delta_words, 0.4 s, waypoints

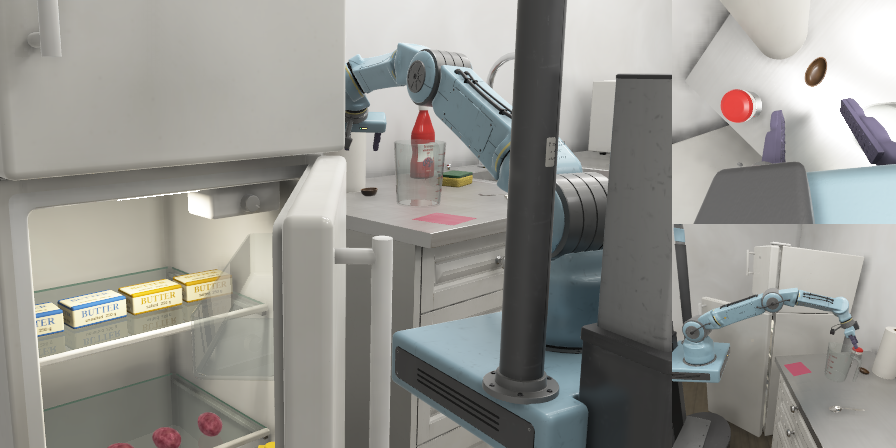R 33 175 1780, -6 81 58, 100 2 7, 56. Base. Camera 309, 0 20 98, 100 0 0

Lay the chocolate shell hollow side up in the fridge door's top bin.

R right 19 down 83 away 52 tipaway 4 ccw 3 B500500500
